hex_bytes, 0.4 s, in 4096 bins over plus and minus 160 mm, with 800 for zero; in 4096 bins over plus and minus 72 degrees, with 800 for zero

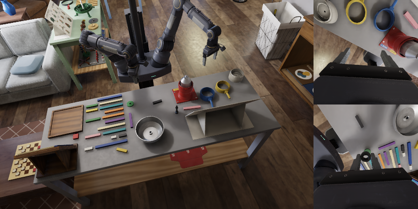R -208 884 912, 1 100 0, -14 0 -99, 30. L 304 918 1098, 0 100 0, -80 0 -60, 95. Base. Camera 1151, -6 78 62, 100 8 0

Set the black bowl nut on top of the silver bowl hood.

809801801800800800FCB8077FA80580080080023180AE4E800
